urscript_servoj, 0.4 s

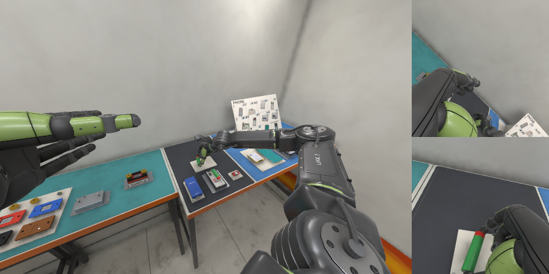R joints 100 76 -115 101 -118 39 -102, 531 -404 54, 17 34 -92, 87 -50 -2, 39, tips 15 11 124, 15 85 125, 6 44 67, -10 40 59, -21 40 53. L joints 108 22 -52 137 -120 91 -9, 307 -75 460, 22 -97 -14, -95 -24 22, 96, tips 15 12 123, 21 -106 124, 4 -106 125, -13 -107 122, -28 -104 102. Torso joints 366. Camera 89 -62 538, 64 -56 -52, -66 -75 0
servoj([1.7431, 1.3339, -2.0119, 1.7552, -2.0645, 0.6824, -1.7876]) # right
rq_move(151) # right
set_thumb([0.015, 0.011, 0.124]) # right
set_index([0.015, 0.085, 0.125]) # right
set_middle([0.006, 0.044, 0.067]) # right
set_ring([-0.010, 0.040, 0.059]) # right
set_little([-0.021, 0.040, 0.053]) # right
servoj([1.8886, 0.3777, -0.9044, 2.3991, -2.0970, 1.5914, -0.1570]) # left
rq_move(0) # left
set_thumb([0.015, 0.012, 0.123]) # left
set_index([0.021, -0.106, 0.124]) # left
set_middle([0.004, -0.106, 0.125]) # left
set_ring([-0.013, -0.107, 0.122]) # left
set_little([-0.028, -0.104, 0.102]) # left
set_torso([0.366])

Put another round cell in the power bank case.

servoj([1.7402, 1.2158, -1.9397, 1.8952, -2.2833, 1.2659, -1.1630]) # right
rq_move(190) # right
set_thumb([0.015, 0.024, 0.123]) # right
set_index([0.016, 0.072, 0.125]) # right
set_middle([0.006, 0.044, 0.063]) # right
set_ring([-0.010, 0.041, 0.057]) # right
set_little([-0.021, 0.041, 0.052]) # right
servoj([1.8907, 0.3771, -0.9025, 2.3944, -2.0938, 1.5905, -0.1600]) # left
set_torso([0.365])
